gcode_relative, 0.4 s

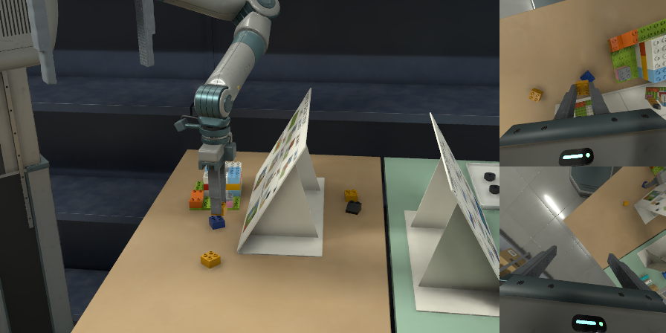R 713 -5 1376, 0 0 -100, 0 100 0, 128. L 336 393 887, 0 0 -100, -68 73 0, 31. Base. Camera 1545 -321 1604, -76 51 -40, 56 83 -2

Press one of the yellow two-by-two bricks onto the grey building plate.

T2 G91 G1 X-58.6 Y51.7 Z4.1 A0.0 B0.2 C6.9 S21.0
